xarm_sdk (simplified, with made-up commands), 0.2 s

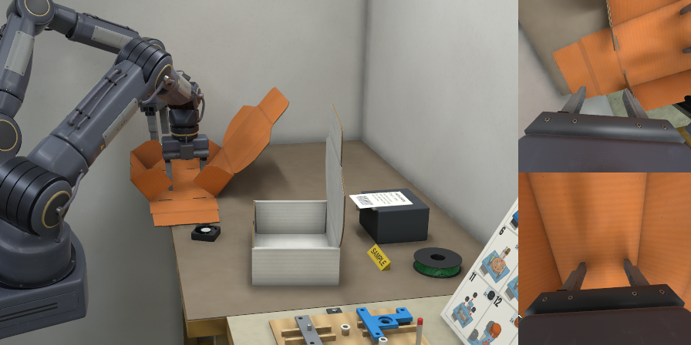R 502 141 865, 0 0 -100, 95 -31 0, 70. L 522 356 941, 7 -4 -100, -69 -73 -2, 68. Base. Camera -162 -1395 1459, 47 82 -32, 87 -49 0
right.set_servo_cartesian([501.5, 141.5, 864.9, 180.0, -0.1, 72.0])
right.set_gripper_position(539)
left.set_servo_cartesian([522.0, 355.8, 941.1, -178.9, -4.3, -43.5])
left.set_gripper_position(527)
base.move(0.0, 0.0, 0.0)

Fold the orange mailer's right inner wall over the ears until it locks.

right.set_servo_cartesian([500.4, 141.9, 856.9, 180.0, 0.0, 72.0])
right.set_gripper_position(541)
left.set_servo_cartesian([528.3, 344.6, 964.1, -179.4, -1.8, -60.0])
left.set_gripper_position(694)
